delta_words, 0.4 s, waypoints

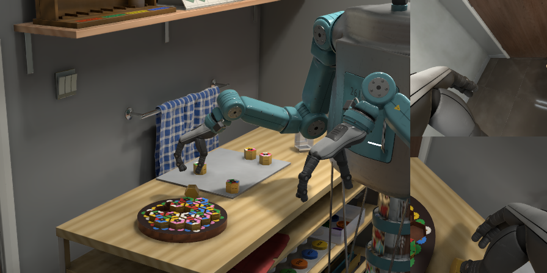R -41 667 1863, -7 99 -11, -92 -2 40, 34, tips 15 22 124, 21 72 126, 4 71 125. L 246 509 1298, 0 100 0, 89 0 46, 96, tips 15 12 123, 21 -106 124, 4 -106 125. Base. Camera 767, 0 29 96, 100 0 0

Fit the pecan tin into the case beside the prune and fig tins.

R right 5 down 26 away 36 tipnear 21 ccw 16 tipleft 5 open 22t500489500i500510500m500511500 L right 0 B500500500
